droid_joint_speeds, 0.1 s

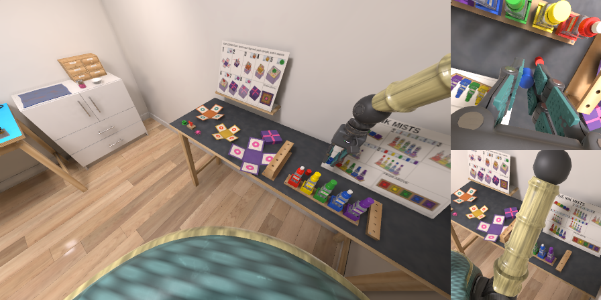R joints 156 19 -2 122 -29 -34 42, 608 -326 151, 2 0 -100, 45 89 1, 18. Torso joints 595. Camera 129 16 623, 67 14 -73, 21 -98 0

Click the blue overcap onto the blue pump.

[0.38, 0.07, -0.32, 0.42, -0.12, 0.10, -0.08, 1.00, -0.007]
